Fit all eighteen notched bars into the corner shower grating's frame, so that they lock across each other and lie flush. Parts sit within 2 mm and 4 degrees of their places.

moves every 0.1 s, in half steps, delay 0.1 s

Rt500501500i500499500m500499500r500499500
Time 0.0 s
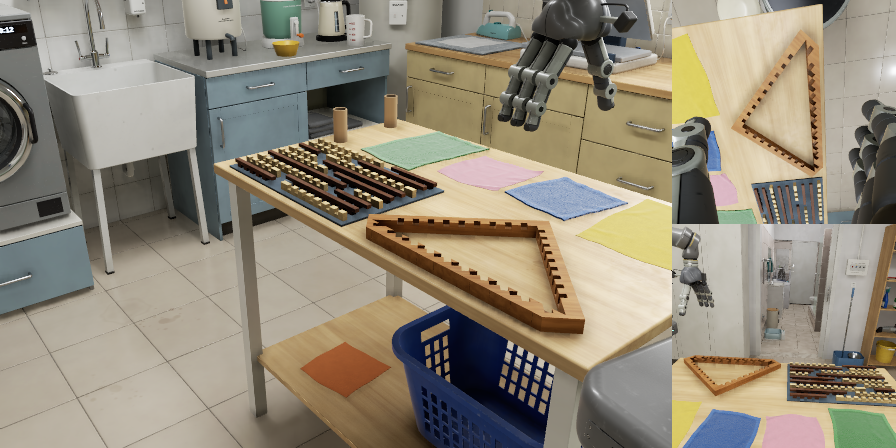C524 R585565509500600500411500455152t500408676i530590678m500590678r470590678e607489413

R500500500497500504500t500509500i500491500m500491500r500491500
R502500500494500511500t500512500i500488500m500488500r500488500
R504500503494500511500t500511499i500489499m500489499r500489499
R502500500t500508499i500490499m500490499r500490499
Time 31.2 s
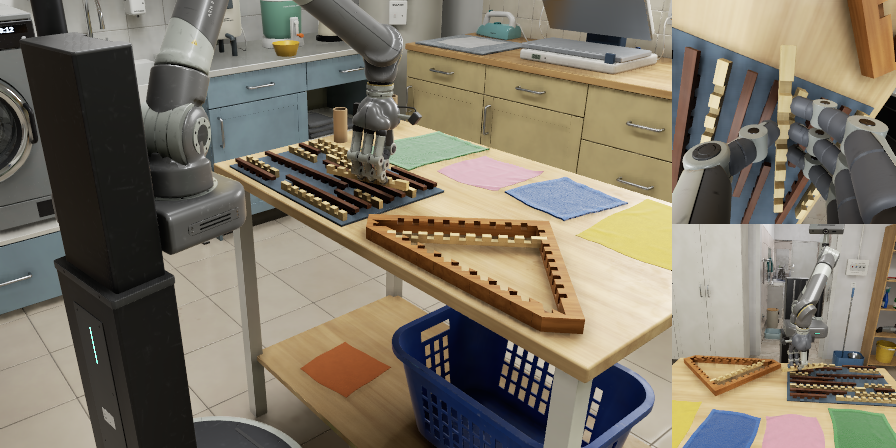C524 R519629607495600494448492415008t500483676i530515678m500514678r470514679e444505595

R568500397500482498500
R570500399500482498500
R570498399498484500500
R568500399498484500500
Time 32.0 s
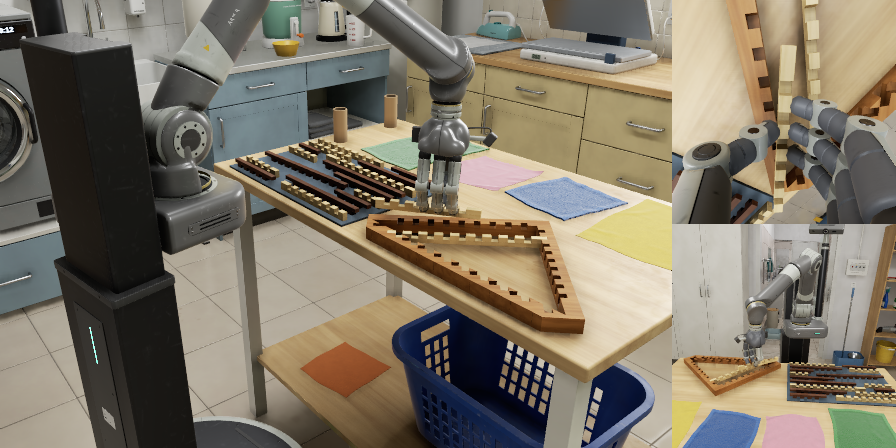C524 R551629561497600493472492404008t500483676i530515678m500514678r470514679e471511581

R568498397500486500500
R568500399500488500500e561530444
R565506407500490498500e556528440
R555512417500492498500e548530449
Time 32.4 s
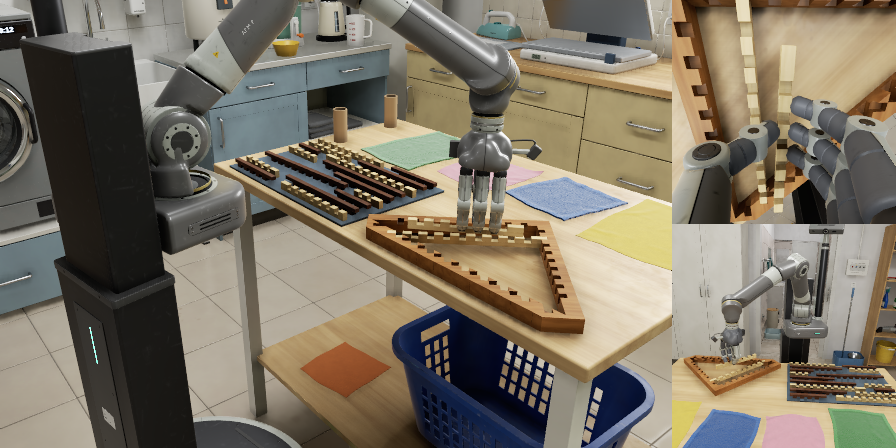C524 R564629541497600492482492402008t500483676i530515678m500514678r470514679e481517573

R539518441498494498500e536528465
R523524469498496498500e523522481
R510516489e511510496
R502504498500500498500e502502500
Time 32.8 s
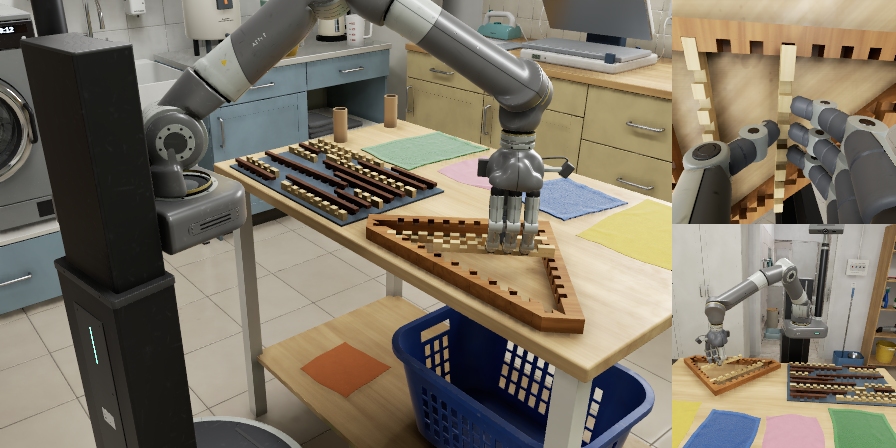C524 R573633527498600492487491401008t500483676i530515678m500514678r470514679e491523564

hold
hold
hold
hold
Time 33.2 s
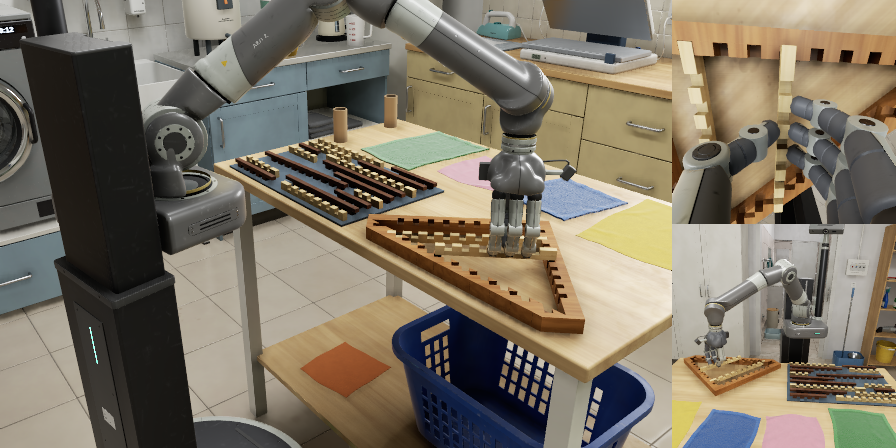C524 R574634527499600492487492401008t500483676i530515678m500514678r470514679e491523564

R496502497500500502500
R494506497502498502500
R498506498502498502500
R500502500
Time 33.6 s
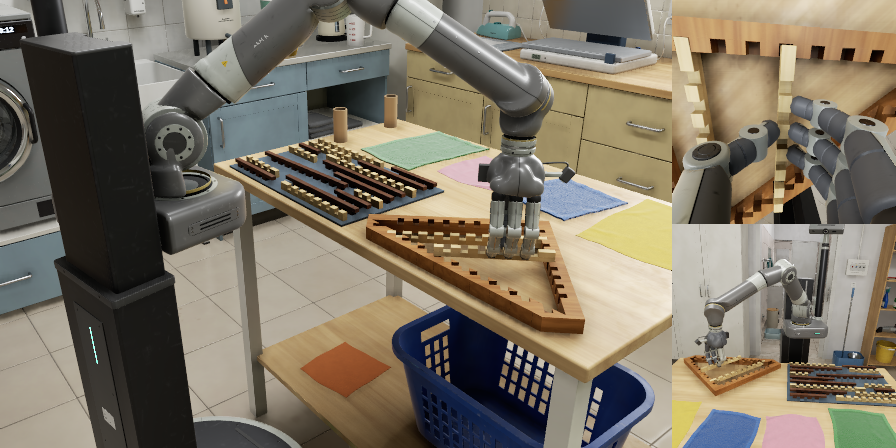C524 R573635526497600492488492401008t500483676i530514678m500514678r470514679e491524564

R499502504500500502500
R499502504
R504502501500502500500
R504502501
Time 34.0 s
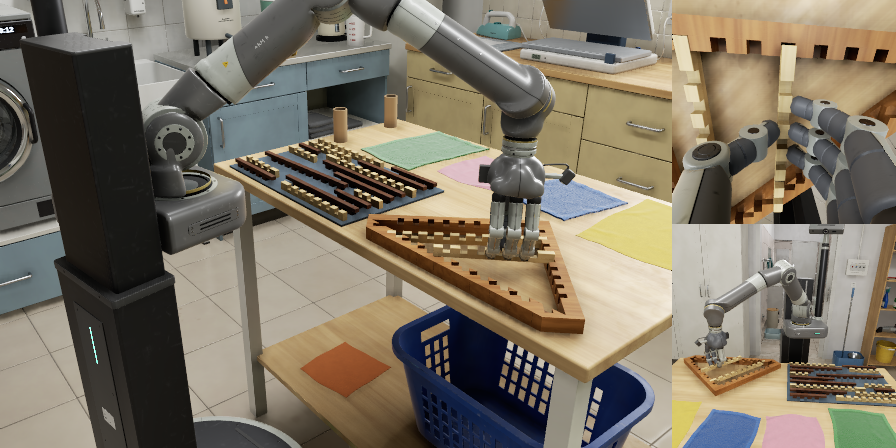C524 R573636527497600492487492401008t500483676i530514678m500514678r470514679e492525564

R502502498500500498500
hold
R500502498500498498500
hold
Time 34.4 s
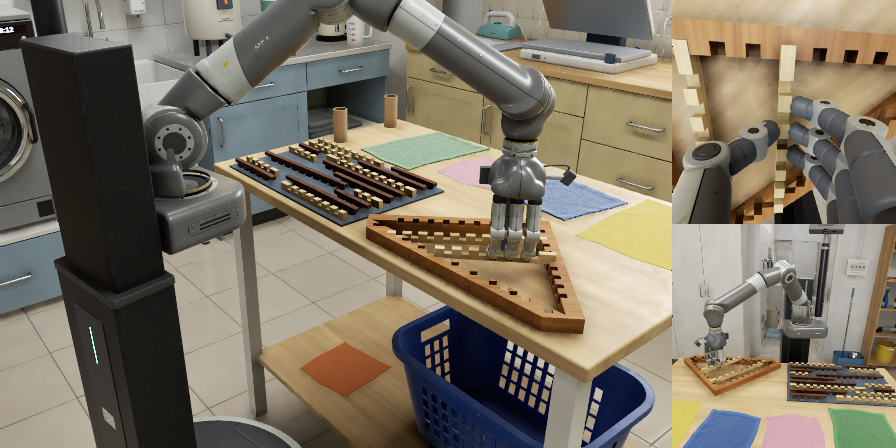C524 R574636527498600492488492401008t500483676i530514678m500514678r470514679e492525564

R498506500498500498500
R498512500
R498514502
R500514500
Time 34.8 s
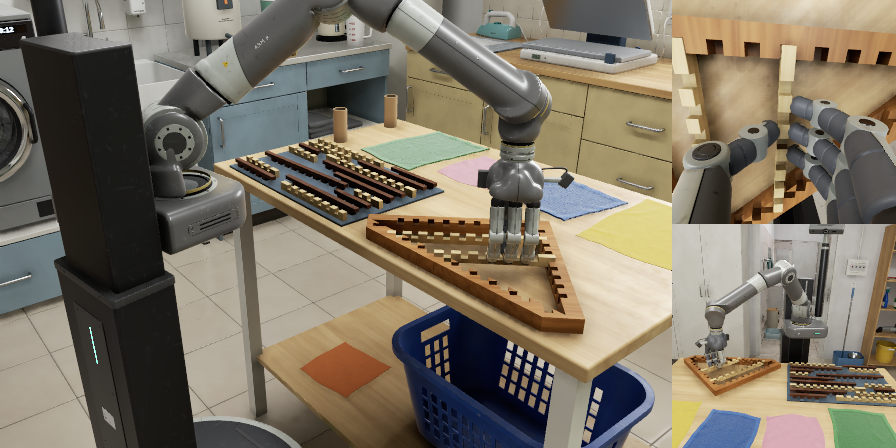C524 R573638526499600492488492401008t500483676i530515678m500514678r470514679e492525564

R500508500
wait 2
Rt500511495i500494497m500495498r500494497
Rt500504498i500498499m500498499r500498499
Rt500499500i500501500m500501500r500501500
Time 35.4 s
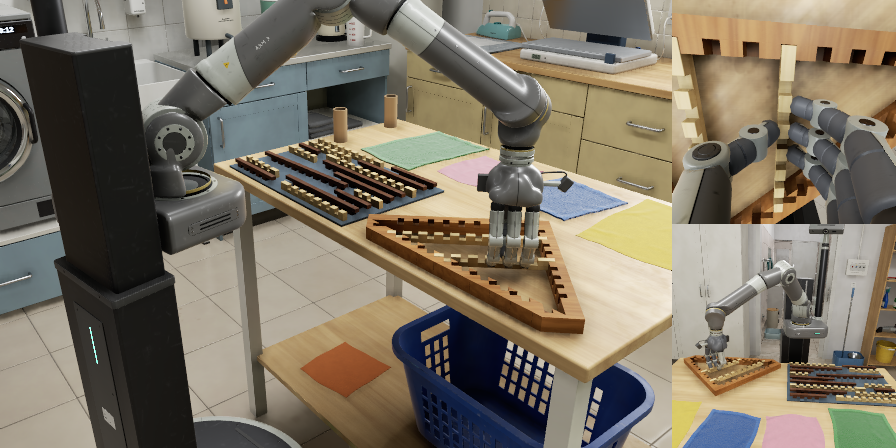C524 R573639526499600492488492401008t500483676i530515678m500514678r470514678e492525564

Rt500498500i500502500m500502500r500502500
Rt500497500i500503500m500503500r500503500
Rt500496500i500504500m500504500r500504500
Rt500495500i500504500m500504500r500505500
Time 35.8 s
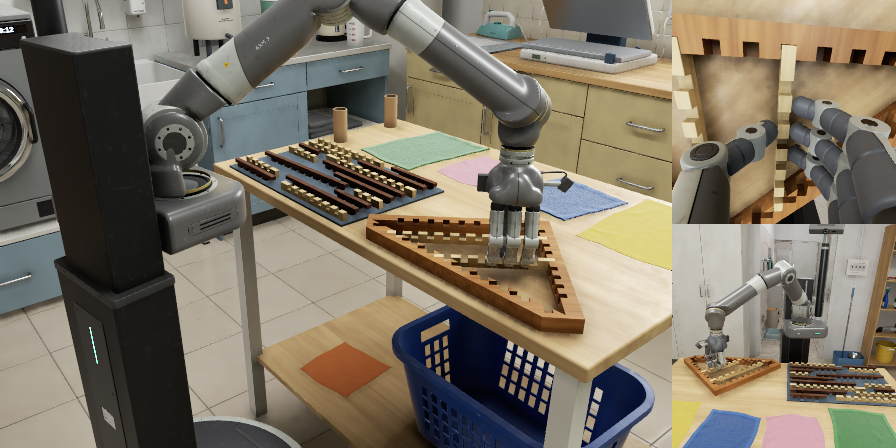C524 R573639526499600492488492401013t500480676i530517678m500517678r470517678e492525564

Rt500497500
Rt500499500
hold
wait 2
R500496502r500499500
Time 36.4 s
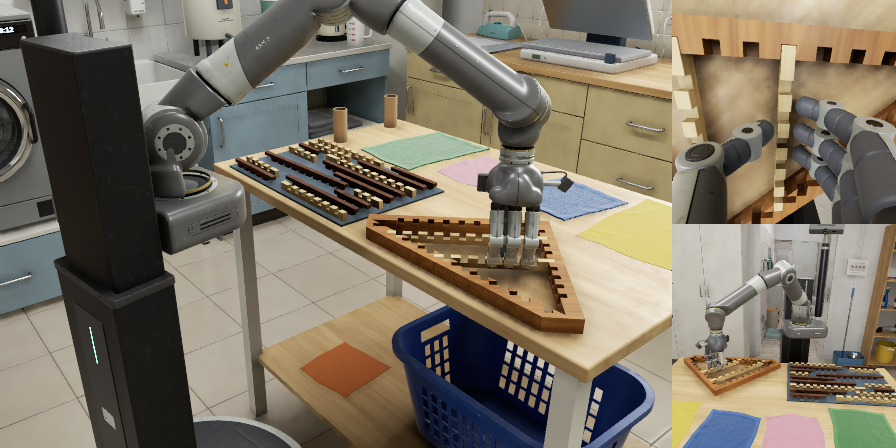C524 R573639526499600492488492401020t500477676i530521678m500520678r470521679e492525564

R500478502
R497460508500498500500
R486456528500490500500
R471464556500480500500t500501500i500499500m500499500r500499500
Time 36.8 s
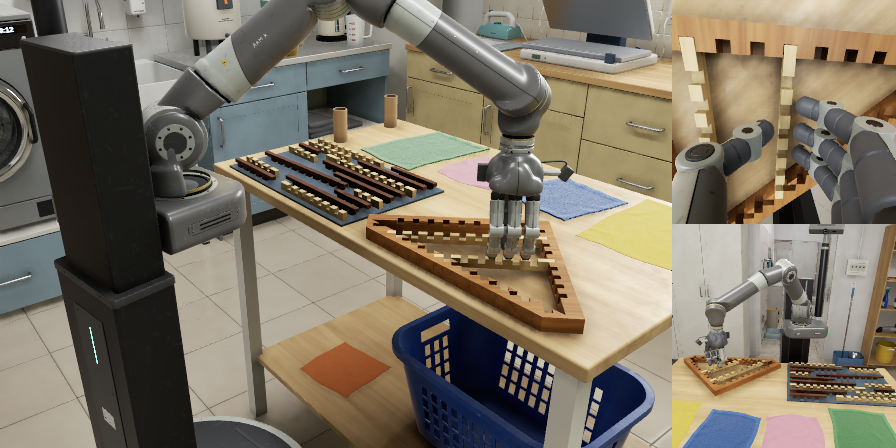C524 R572632529499600492491492401020t500477676i530521678m500520678r470520679e489521565

R459478587500466500500t500504499i500498499m500498499r500497499
R448490605500454502500t500502500i500497500m500498500r500498500
R442496615500444502500t500503499i500498499m500498499r500498499
R442498619500438502500t500501500i500499500m500499500
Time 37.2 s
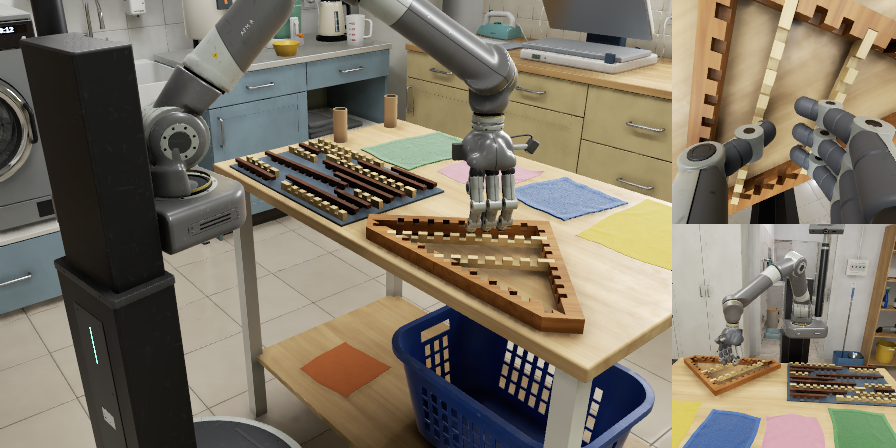C524 R561629552502600492525492404016t500479676i530518678m500519678r470518678e475511572

R442498619502436502500
R442500617502432500500
R442500617500430500500
R442500617500428502500
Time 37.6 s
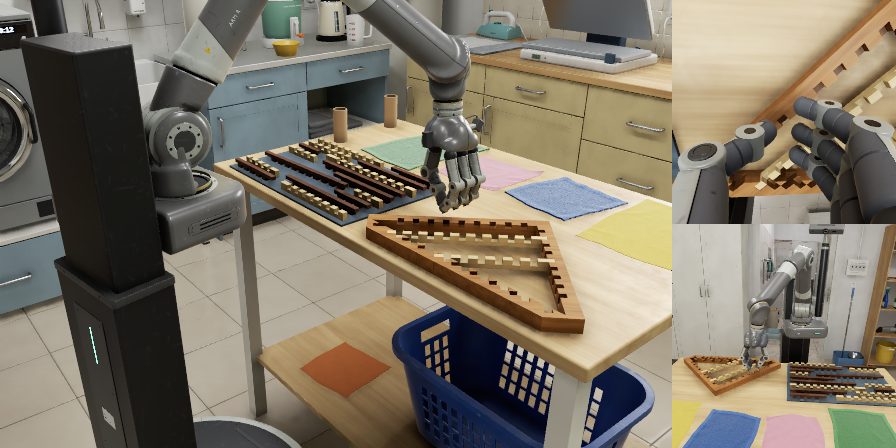C524 R550629575506600494565492425015t500480676i530518678m500518678r470517677e466505574

R444500619502426502500
R444500617502426502500
R444500615500428500500
R442500619502428500500
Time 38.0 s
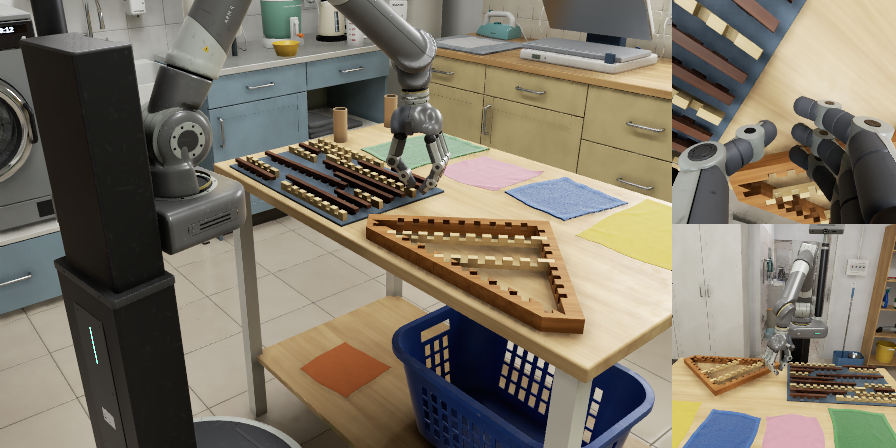C524 R537629601507600497596492472015t500480676i530518678m500518678r470517677e458502576

R442500617502430502500
R444500615500434502500
R444500617500438500500
R444500617502442500500
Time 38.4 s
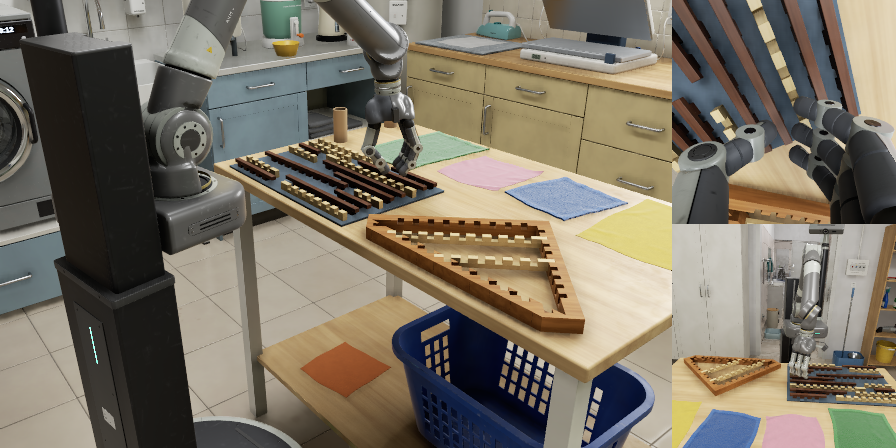C524 R523629631507600501595493531015t500480676i530518678m500518678r470517677e454502582

R447506609502450502500
R453516596502460502500
R468526568502474500500
R480530537502488500500
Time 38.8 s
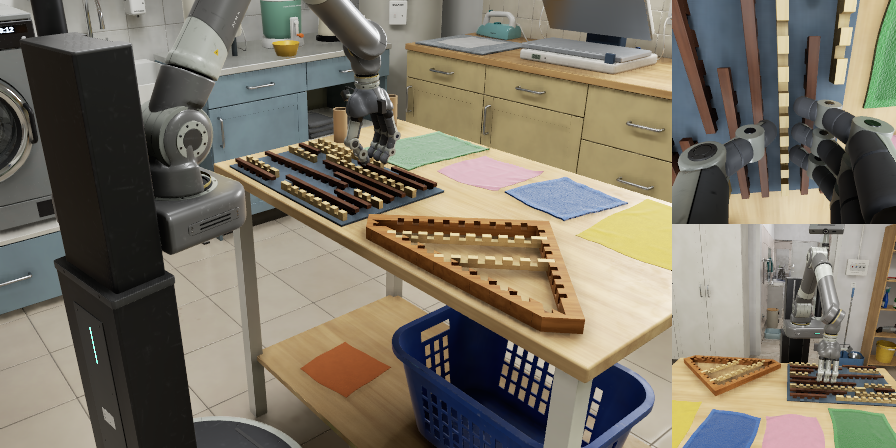C524 R513632650505600504581493558015t500480676i530518678m500518678r470517677e454505588

R494520515502496500500
R499506504
hold
R500500498500500500500
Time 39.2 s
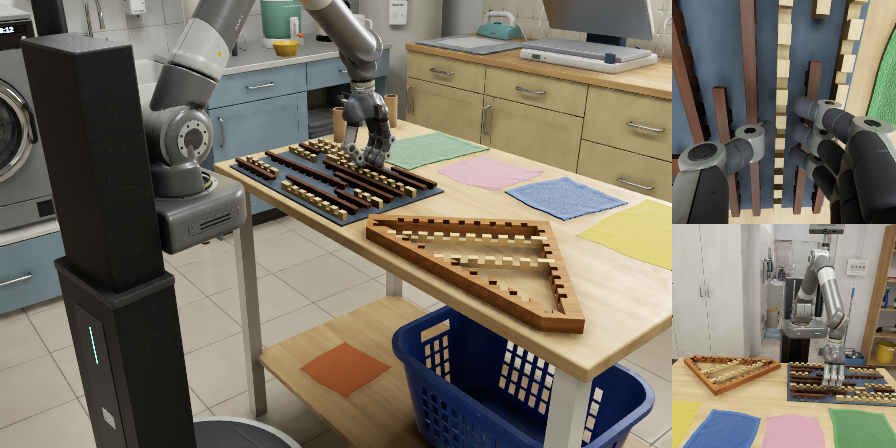C524 R512635654505600504579493560015t500480676i530518678m500518678r470517677e455507591

hold
R500508500
R500516500
R500518500
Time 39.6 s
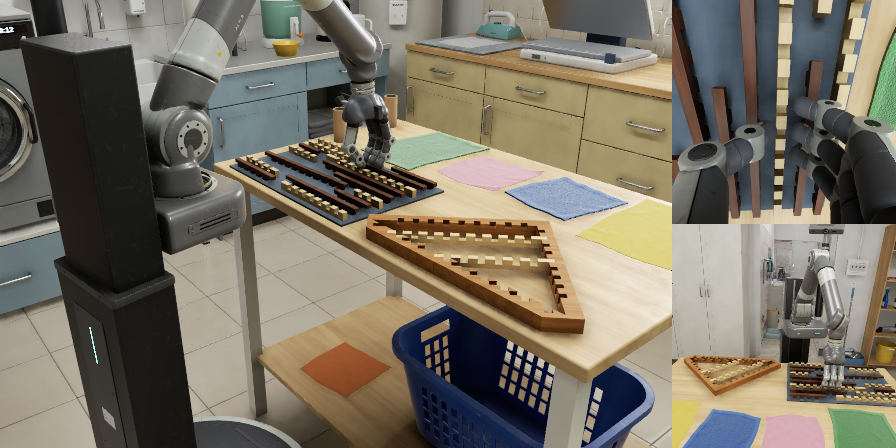C524 R512637654505600504579493560015t500480676i530518678m500518678r470517677e456508592

R500514500
R500510500
R500510500
R498510500
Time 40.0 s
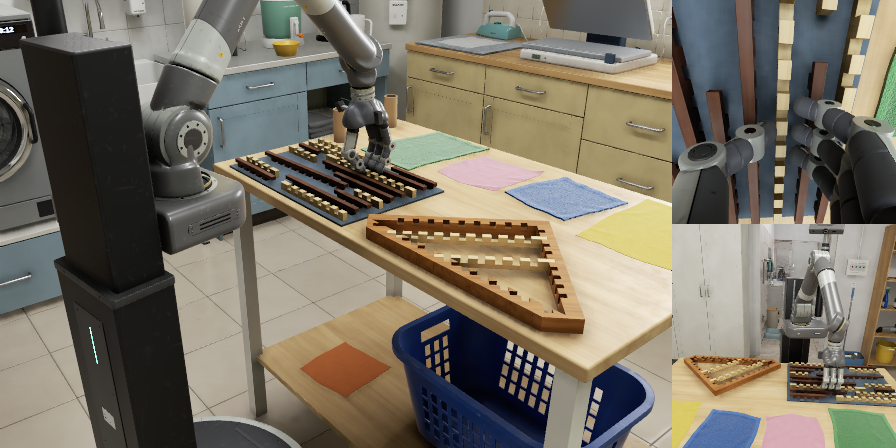C524 R512639654505600504579493560015t500480676i530518678m500518678r470517677e457509593

R498510498t500504500i500496500m500496500r500497500
hold
R500502500t500504500i500496500m500495500r500497501
Rt500499500i500495500m500501500r500502500
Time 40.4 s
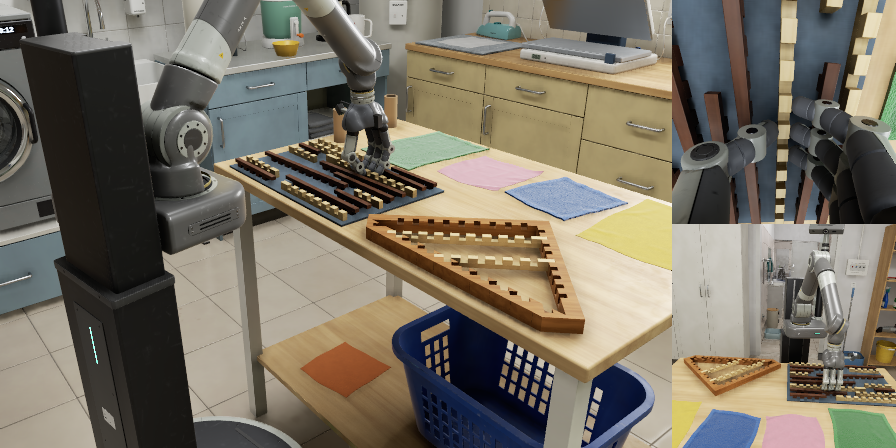C524 R511641654505600504579493560010t500482676i530515678m500516678r470516678e457509593

Rt500503498i500499499m500499499r500499499
Rt500509496i500497498m500496498r500496498
Rt500515494i500495497m500493497r500493498
Ri500494498m500493498
Ri500493498
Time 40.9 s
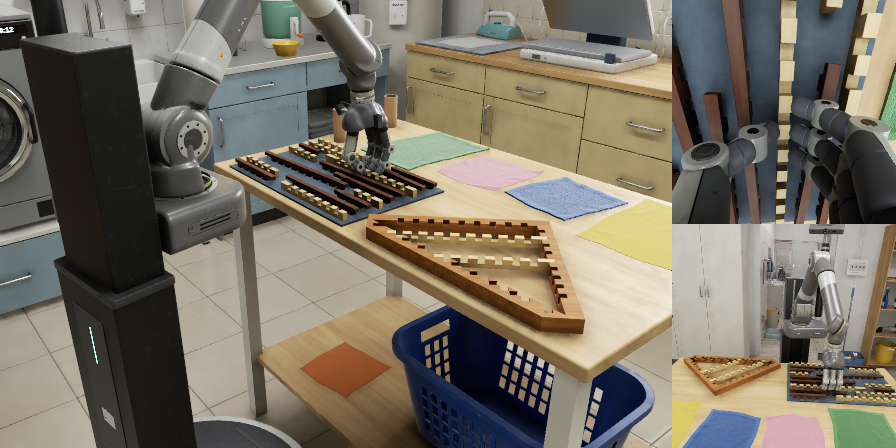C524 R511641654505600504579493560008t500484675i530515678m500515678r470516678e457509593

Rm500493498
hold
hold
R500482500
R500464498500498500500
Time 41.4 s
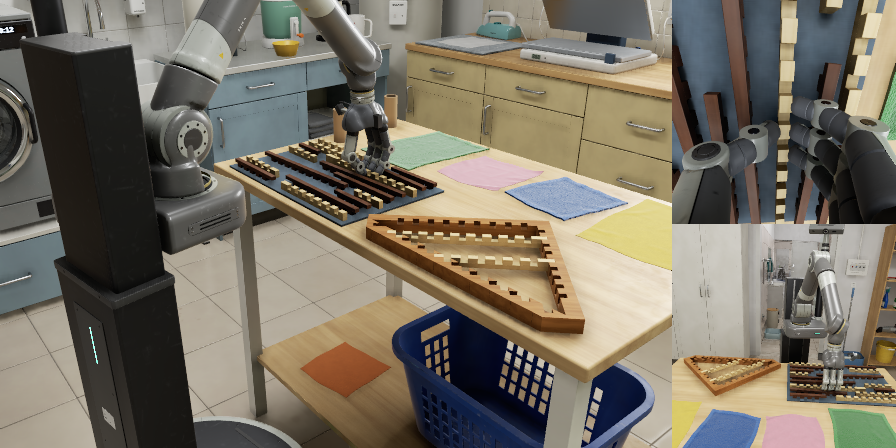C524 R511641654505600504579493560008t500484675i530515678m500515678r470516678e457509593

R504454488
R512454475500496500500
R526464445500490500500
R539478415500484500500
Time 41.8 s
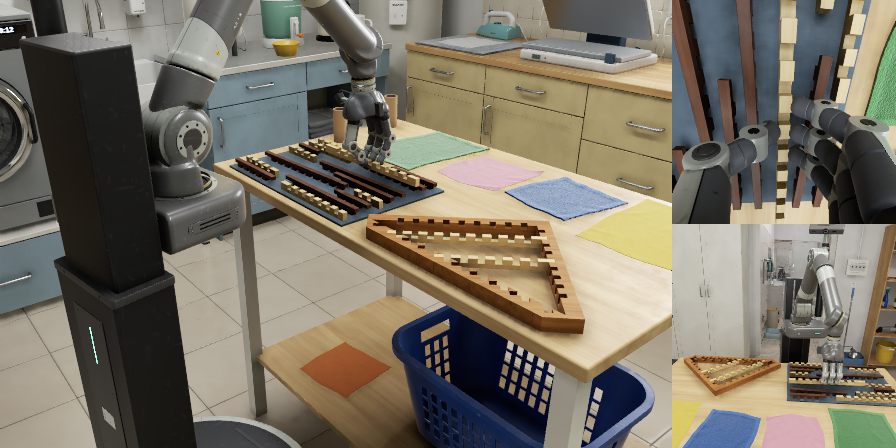C524 R513631650506600505577493563008t500484675i530515678m500515678r470516678e455504586

R548490396500478500500
R553496387500474500500
R554500385500470500500
R554500385500468500500
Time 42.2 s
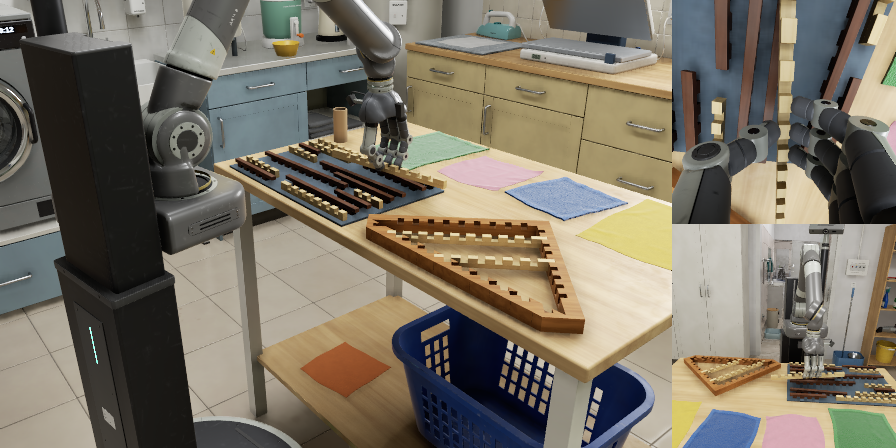C524 R523629629505600506567492574008t500484675i530515678m500515678r470516678e457501576

R554500383498468500500
R554498385498468500500t500512495m500492497r500493497
R554500385500468500500
R554500383500468500500
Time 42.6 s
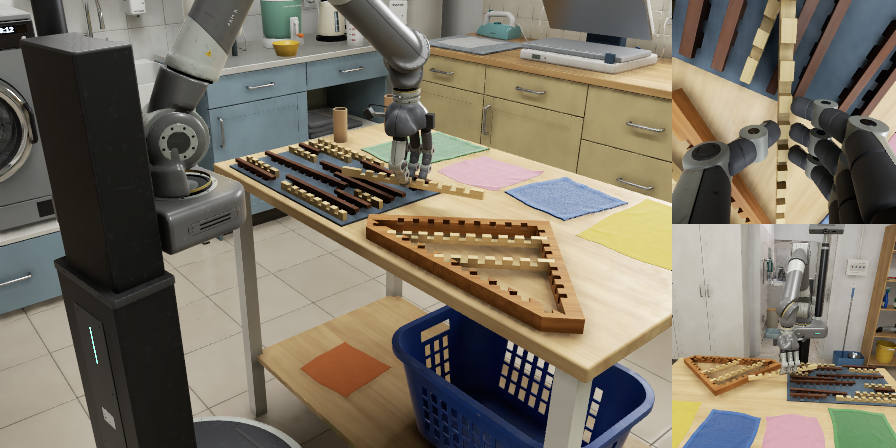C524 R536629600504600507544492590008t500484675i530515678m500515678r470516678e463500562

R554500383500468500500
R551500386500472500500
R548506394498476500500
R545512406498480500500
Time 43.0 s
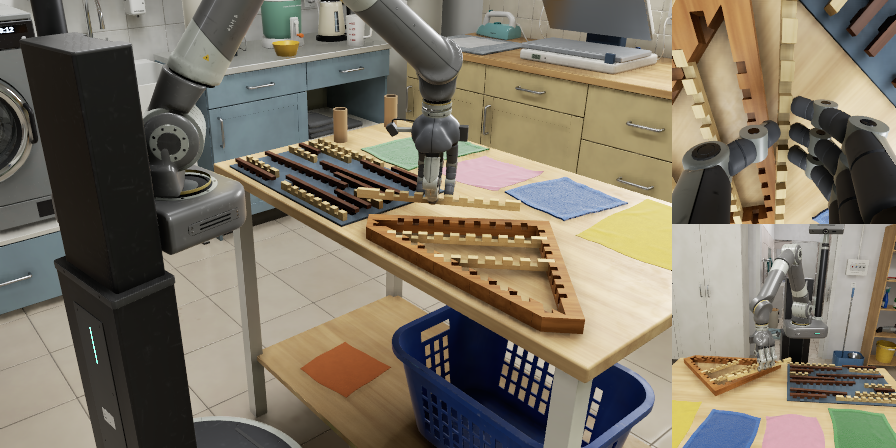C524 R547629577502600508524491597008t500484675i530515678m500515678r470515677e468502554

R532520432500488500500
R518524460500494500500
R507516483
hold
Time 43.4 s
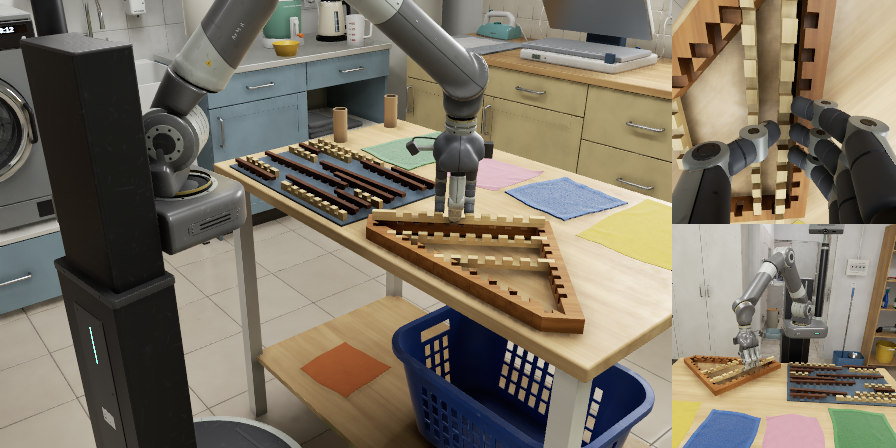C524 R554634561500600509514491599008t500484675i530515678m500515678r470515677e475506547

hold
hold
R500502500502500498500
R498502498506500499500
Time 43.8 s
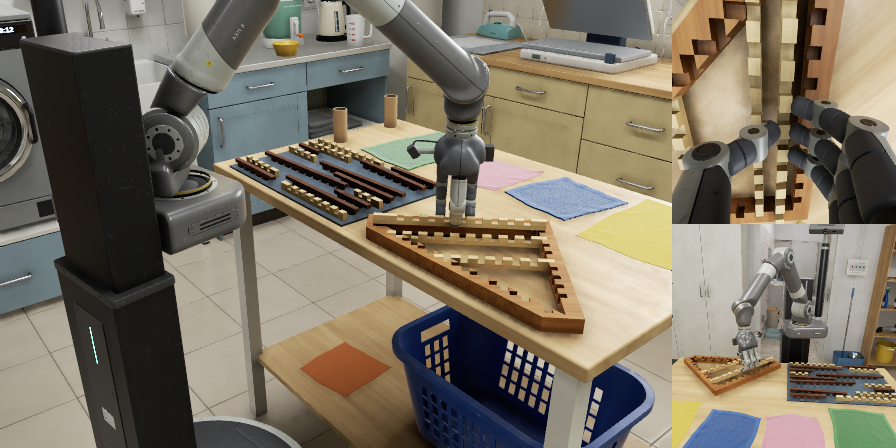C524 R554634561501600509514491599008t500484675i530515678m500515678r470515677e474506547

R496502497
R496504497
R498504502502500502500
R500504502
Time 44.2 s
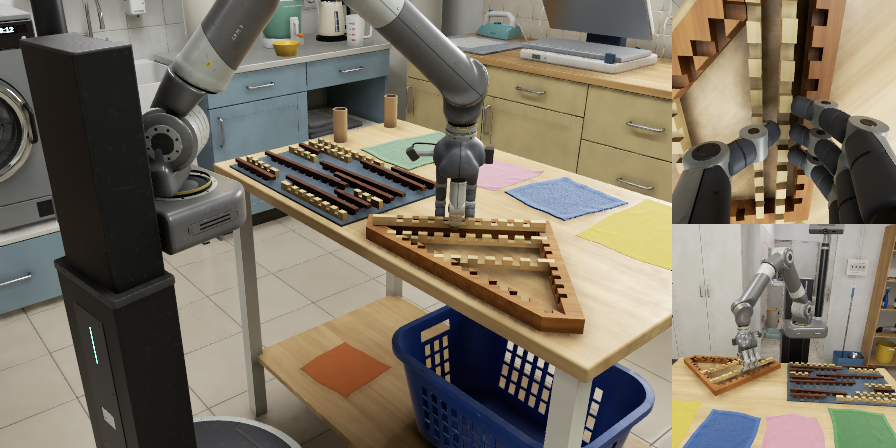C524 R554635561501599511514489598008t500484675i530515678m500515678r470515677e475506546

R502502502
R501500504
R502502502
R504504501
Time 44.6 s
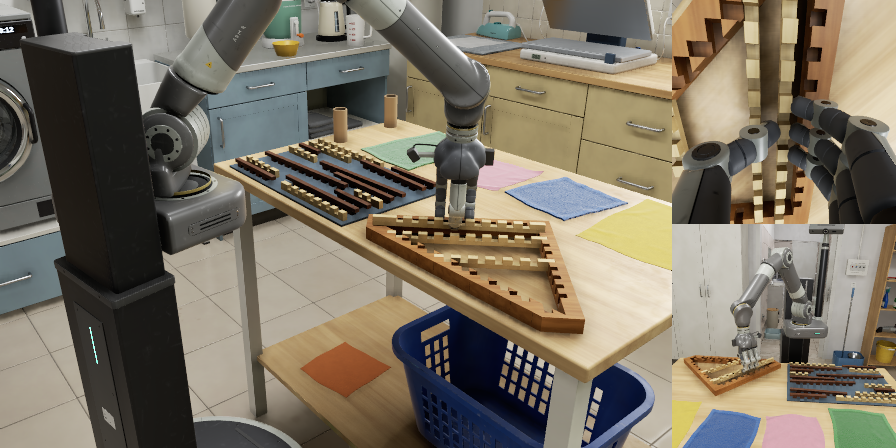C524 R554635561500599512514488598008t500484675i530515678m500515678r470515677e476507546

R504504499500500498500
R500502498
R500502498
R500504498
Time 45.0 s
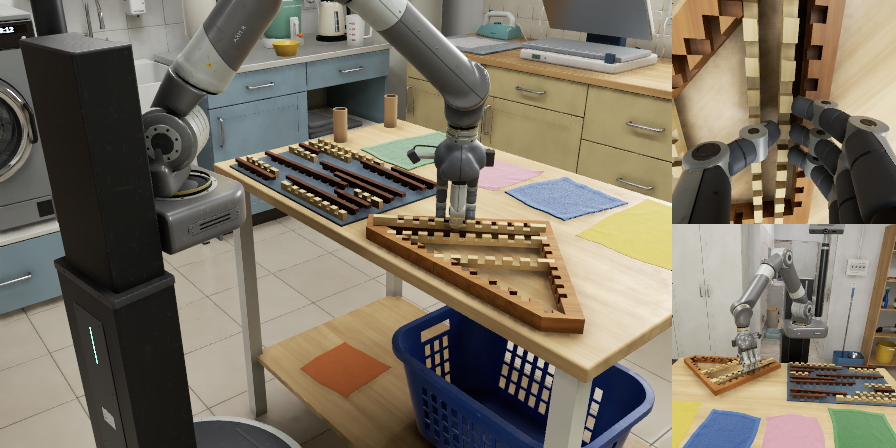C524 R554636561501599512514488598008t500484675i530515678m500515678r470515677e476507546

R498504498
R498504500498500498500
R500502502
R500500502
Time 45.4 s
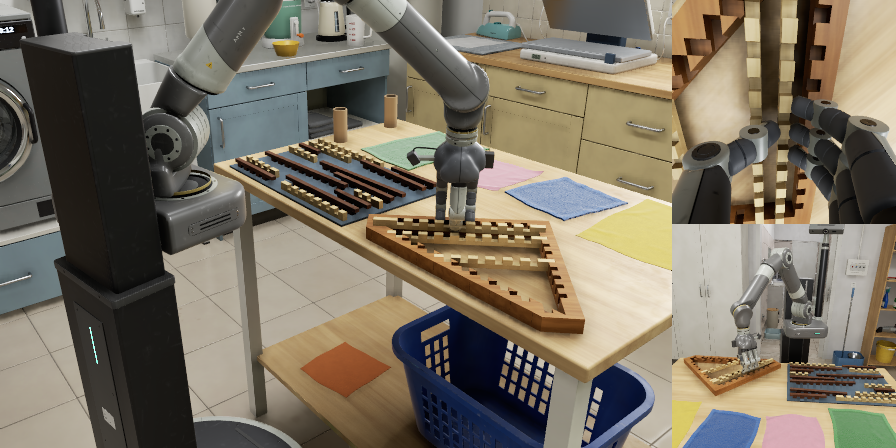C524 R554637561502599511514489598008t500484675i530515678m500515678r470515677e476507546

hold
hold
Rt500506498i500496499m500496499r500496499
Rt500499500i500499500m500499500r500499500
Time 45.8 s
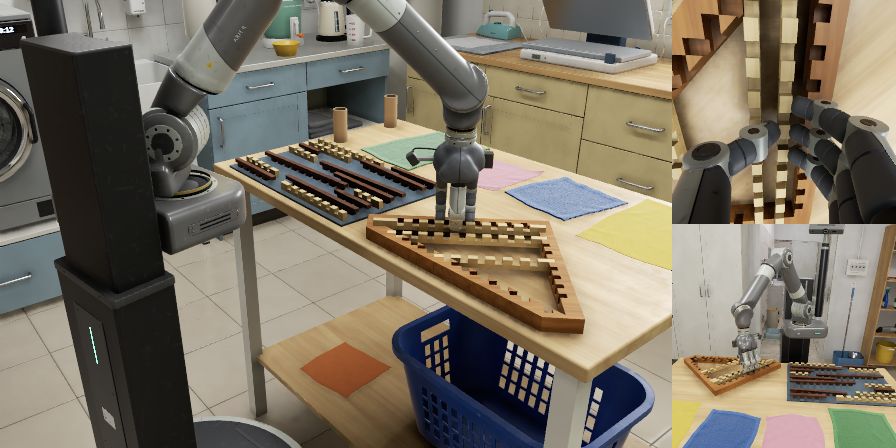C524 R554637561502599511514489598008t500484675i530515678m500515678r470515677e476507546

Rt500498500i500502500m500502500r500502500
Rt500498500i500503500m500503500r500503500
Rt500498500i500504500m500504500r500504500
hold
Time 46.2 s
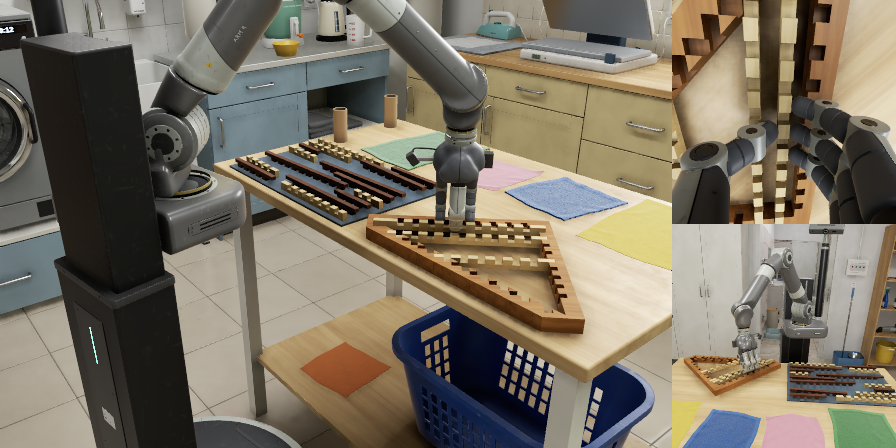C524 R554637561502599511514489598012t500481675i530517678m500517678r470518678e476507546

Rt500497500i500503500r500501500
hold
hold
Rt500498500
hold
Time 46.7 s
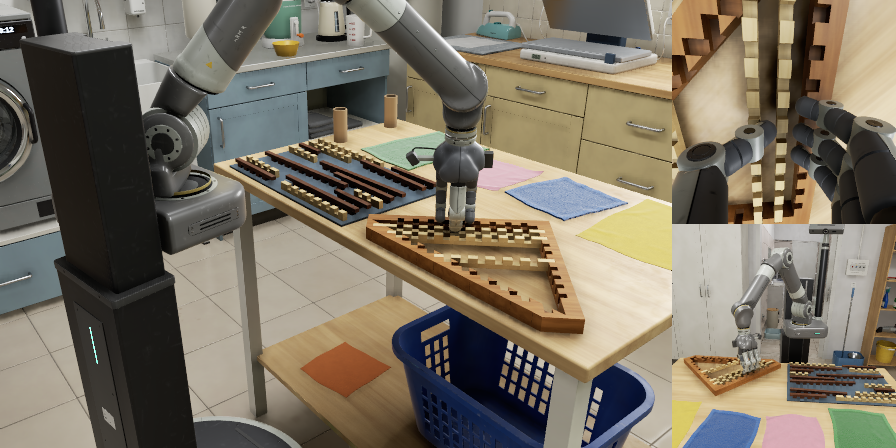C524 R554637561502599511514489598017t500480675i530521678m500520678r470519678e476507546

Rt500498500
R497490504
R494472511
R487462534500504500500
R474468567500508500500m500501500r500501500
